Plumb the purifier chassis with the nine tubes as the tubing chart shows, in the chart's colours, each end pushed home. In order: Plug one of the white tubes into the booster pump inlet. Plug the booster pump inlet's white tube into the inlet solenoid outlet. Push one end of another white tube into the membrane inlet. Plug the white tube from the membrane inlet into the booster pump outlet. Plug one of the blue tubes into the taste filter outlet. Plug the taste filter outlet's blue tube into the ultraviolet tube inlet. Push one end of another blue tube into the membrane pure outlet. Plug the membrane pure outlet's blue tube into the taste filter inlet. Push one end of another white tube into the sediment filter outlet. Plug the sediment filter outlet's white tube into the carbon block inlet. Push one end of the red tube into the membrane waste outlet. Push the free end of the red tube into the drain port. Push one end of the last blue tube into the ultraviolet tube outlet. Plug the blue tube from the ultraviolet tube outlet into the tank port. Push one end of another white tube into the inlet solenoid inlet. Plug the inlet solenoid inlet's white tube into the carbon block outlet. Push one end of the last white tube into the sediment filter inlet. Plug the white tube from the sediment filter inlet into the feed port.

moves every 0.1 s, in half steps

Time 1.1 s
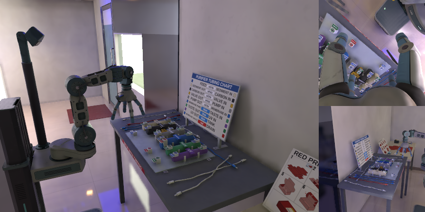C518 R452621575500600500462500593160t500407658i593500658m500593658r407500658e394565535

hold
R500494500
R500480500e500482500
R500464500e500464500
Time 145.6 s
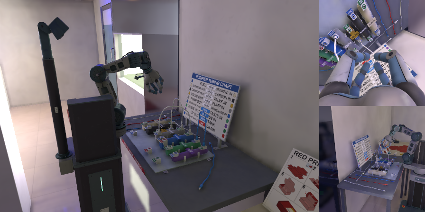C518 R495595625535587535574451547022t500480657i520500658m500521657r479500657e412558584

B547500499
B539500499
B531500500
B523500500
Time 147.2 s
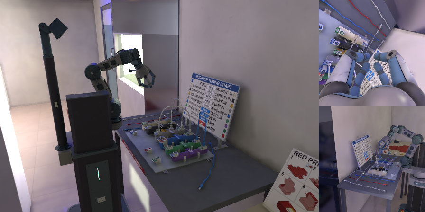C518 R481593654539585536588455512022t500480657i520500658m500520657r479500657e396560607

R500536571527562519500
R512548563528562517500
R522556552528564516500
R528562548526564515500
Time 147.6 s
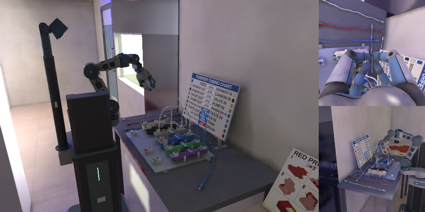C518 R483602668543584534588471462022t500480657i520500658m500520657r479500657e391560617

R535564542528562516500
R538566539528562516500
R542568536529562514500
R542570534532560513500
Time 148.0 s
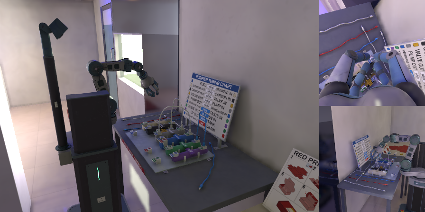C518 R491617677547583530562493422022t500480657i520500658m500520657r479500657e396556624

R546572531532558513500
R548572530532556513500
R551576533530554510500
R553578530530554510500
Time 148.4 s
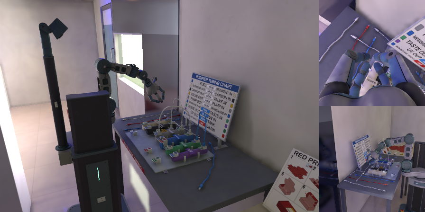C518 R501632684551581528524518405022t500480657i520500658m500520657r479500657e408555633

R554582528530550510500
R556586527529546509500
R555588528525540508500
R554588526522534504500
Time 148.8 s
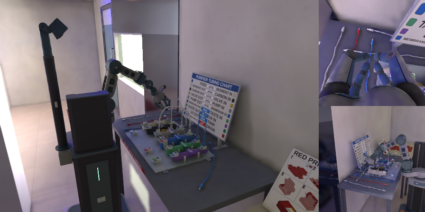C518 R513650690554580526489537408022t500480657i520500658m500520657r479500657e424559644

R546580520514522501500
R537566515506512500500
R524546510503504499500
R516528504
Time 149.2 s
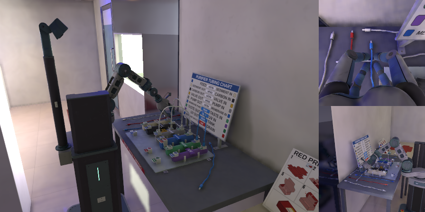C518 R521664694556579525478543412022t500480657i520500658m500520657r479500657e436566651

R506514500
hold
R500500500
hold
hold
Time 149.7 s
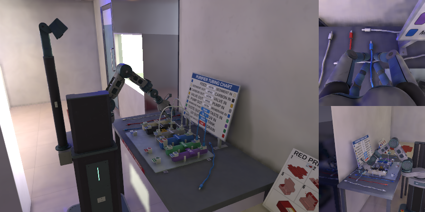C518 R521666694556579525479543413022t500480657i520500658m500520657r479500657e437567652

hold
R507502503
R517506507
R529510514500496500500
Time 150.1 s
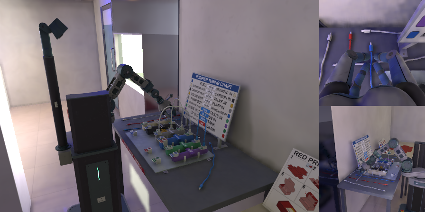C518 R524667695556579525479543412022t500480657i520500658m500520657r479500657e439568652

R538514519500494500500
R541522521502494501500
R540528518
R528530511500498500500
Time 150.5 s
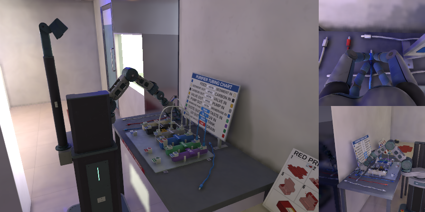C518 R533672699555579527481543412022t500480657i520500658m500520657r479500657e447574654

R514528508
R505520504
R502512501
hold
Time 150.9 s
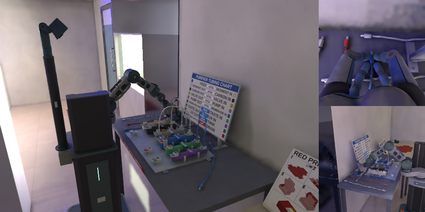C518 R534676700555579528482543412021t500480657i520500658m500520657r480500657e450577656

hold
R499506497t500504500i495500500m500497501r503500501
hold
R500508500t500505500i494500500m500497501r503500501
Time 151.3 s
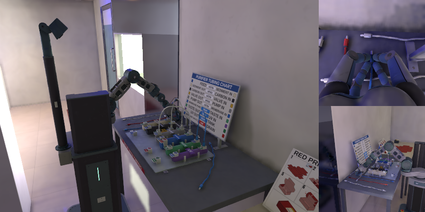C518 R534676700555579528482544412014t500483657i517500658m500516657r483500657e450577656

R500508500t500505501i494500500m500496501r504500501
R500508500t500505500i494500499m500496500r504500500
R500510500t500505500i494500500m500495500r504500500
Rt500506500i494500500m500500499r503500500
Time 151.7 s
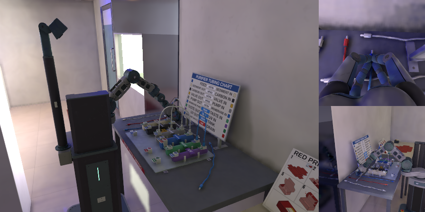C518 R534676700555579528482544412007t500488658i511500658m500514658r485500658e450577656

Rt500506500m500501500r501500500
Rt500507499i498500499
Rt500507496i491500495m500492497r508500497
Rt500508495i488500494m500489496r511500496
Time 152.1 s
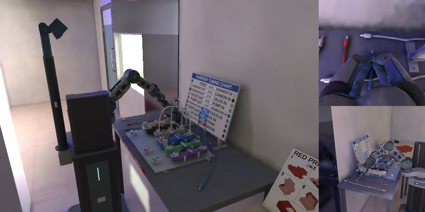C518 R534676700555579528482544412005t500490659i511500659m500514658r486500658e450577656

hold
hold
R498494499
R496476499
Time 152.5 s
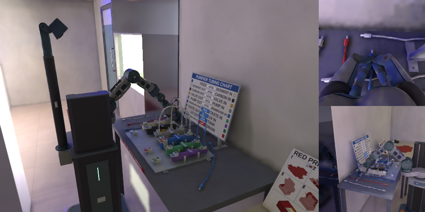C518 R533675700555579528482543412004t500490658i510500659m500514658r487500658e450577655

R489440496r510500495
R478408489
R467392485
R457388483
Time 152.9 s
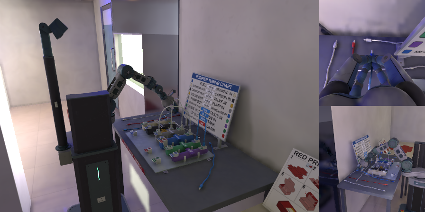C518 R528656697555579528482544412004t500490658i510500659m500514658r487500658e440568651

R451388478498502499500
R445390476496502499500e419454461
R439392474496504500500
R439394469496504500500
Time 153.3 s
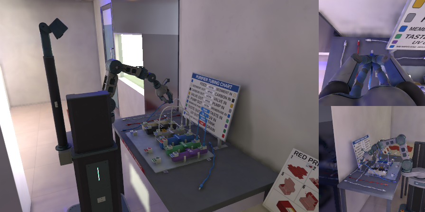C518 R516632692557578525481542411004t500490658i510500659m500514658r487500658e422558643

R436396470494504500500
R437396469494504500500
R436398466494506500500
R434398465493506497500
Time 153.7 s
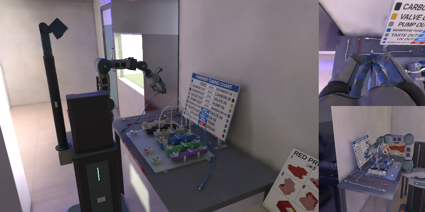C518 R503610684559578521479539410004t500490658i510500659m500514658r487500658e404555636

R434398465493506497500
R436400462492506499500
R437400458492504499500
R440400455488502497500
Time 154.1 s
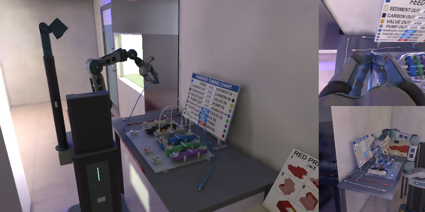C518 R489588676561578515477535409004t500490658i510500659m500514658r487500658e391555632

R450404448484496498500
R461414441482492497500
R481436439482488497500
R497460443482486497500
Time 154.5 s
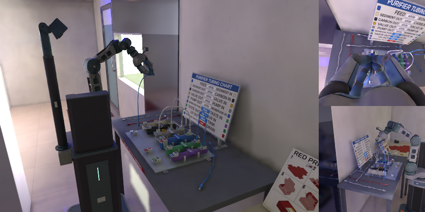C518 R483572663562578510485525404004t500490658i510500659m500514658r487500658e387555637

R505480455486490499500
R506490470490494498500
R504496484
hold
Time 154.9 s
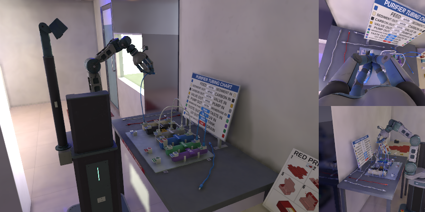C518 R484570658563577508490519402004t500490658i510500659m500514658r487500658e387555637

hold
hold
hold
hold
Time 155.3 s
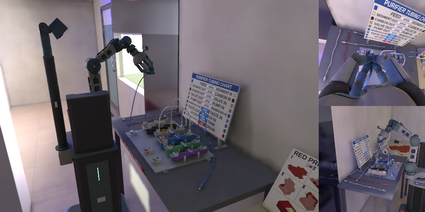C518 R484570658563577508490519402004t500490658i510500659m500514658r487500658e387555637

B494500500
B486500500
B477500500
B468500500
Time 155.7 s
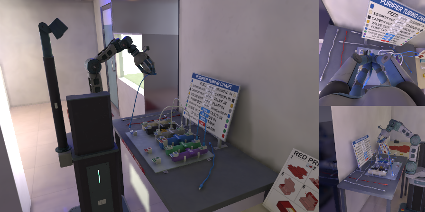C518 R487570651563577508489519402004t500490658i510500659m500514658r487500658e390555632

B460500500
B453500500
B447500500
B442500500
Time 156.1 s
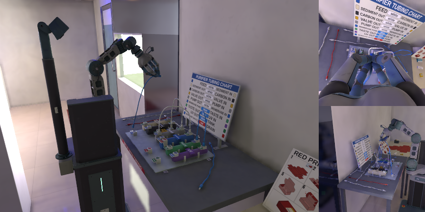C518 R495570631563577508489519402004t500490658i510500659m500514658r487500658e398555614

B438500500
B435500500
B433500500
B431500500
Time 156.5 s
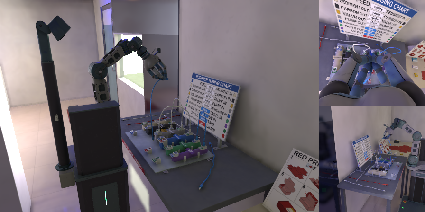C518 R507570604563577508489519402004t500490658i510500659m500514658r487500658e409555587

B432500500
B434500500
B437500500
B440500500
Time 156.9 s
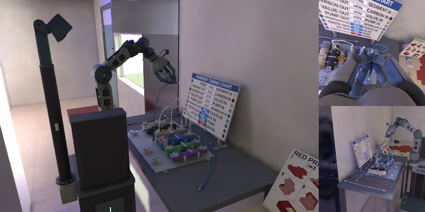C518 R519570577563577508490519402004t500490658i510500659m500514658r487500658e421555560

B445500500
B452500500
B459500500
B466500500
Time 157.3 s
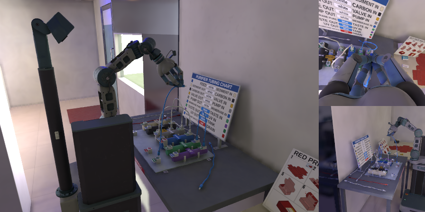C518 R527570559563577508490519402004t500490658i510500659m500514658r487500658e430555540

B474500500
B483500500
B492500500
hold
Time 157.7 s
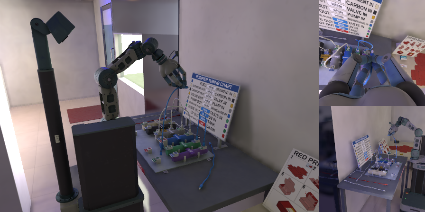C518 R530570553563577508490519402004t500490658i510500659m500514658r487500658e433555533

hold
hold
hold
hold
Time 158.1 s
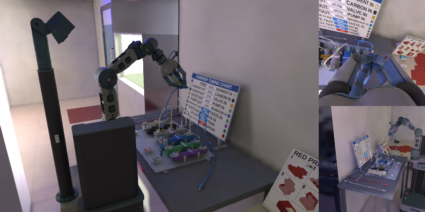C518 R530570553563577508490519402004t500490658i510500659m500514658r487500658e433555533

R504500489496496499500
R512500470490492498500
R523502442482484497500
R531506422473474498500
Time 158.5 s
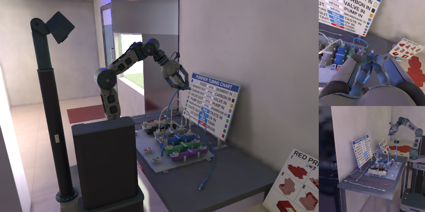C518 R533570545564577506499509400004t500490658i510500659m500514658r487500658e434555529

R536512404467464497500
R535518400463458496500
R533526401461456495500
R529534406460454497500
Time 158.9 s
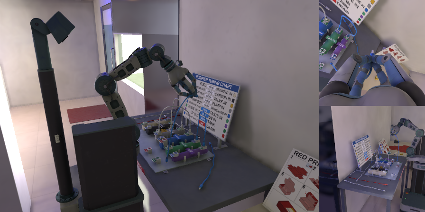C518 R541575524564576504529480406005t500490658i510500659m500514658r487500658e436559515

R522548418460452499500
R512564432460450499500
R494578465458448496500
R479584498458448496500
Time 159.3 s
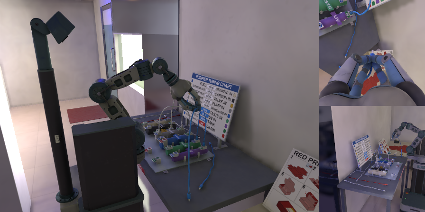C518 R542590512564576504559453434005t500490658i510500659m500514658r487500658e434564503

R466582532458450498500
R457574549458452498500
R450564560458450498500
R448558565458450498500
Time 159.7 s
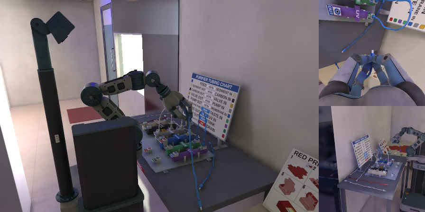C518 R533606523565576504575438478005t500490658i510500659m500514659r487500658e422569508

R449554568458452498500
R447552574458452498500
R445548579460454499500
R446546582461456500500
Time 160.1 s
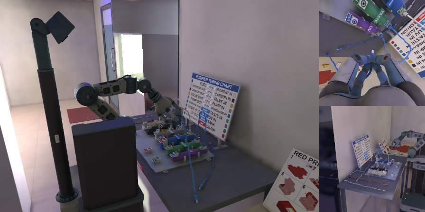C518 R521617540564577504574437524005t500490658i510500659m500514659r487500658e414569509

R446544586464458499500
R446544588467460497500
R444544592468462498500
R444544596472466500500
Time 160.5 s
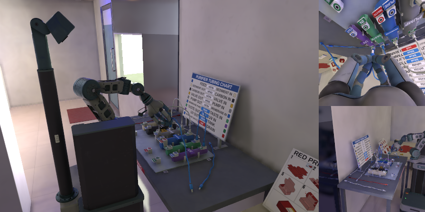C518 R510626559564577504560446559005t500490658i510500659m500514659r487500658e416563510

R447550595477474499500
R451556586483480500500
R463558565489486500500
R477556542494492500500e510486556
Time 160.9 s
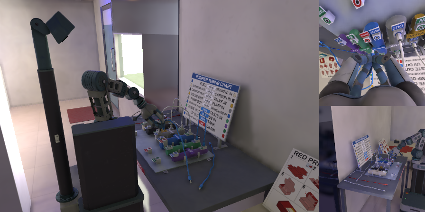C518 R501638575564577503551454573005t500490658i510500659m500514659r487500658e423556522

R486544525498494499500e500492543
R491528512e499496525
R497514503e498498510
hold
